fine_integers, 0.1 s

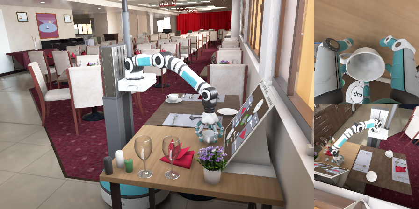R 654 -419 42, 0 0 -100, 59 81 0, 109, tips 0 -63 147, 59 -19 146, 37 50 147, -37 51 146, -59 -19 147. Base. Camera 759 -1760 659, -28 91 -30, 96 28 -4
65406,-41874,4162,9674,29867,39,10944,0,-6298,14677,5919,-1901,14646,3712,5047,14658,-3681,5054,14646,-5945,-1942,14652,0,0,0

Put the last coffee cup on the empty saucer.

65417,-41878,4191,9673,29862,35,10231,0,-5848,14677,5469,-1800,14646,3462,4697,14658,-3431,4704,14646,-5545,-1792,14652,-4,4,-1
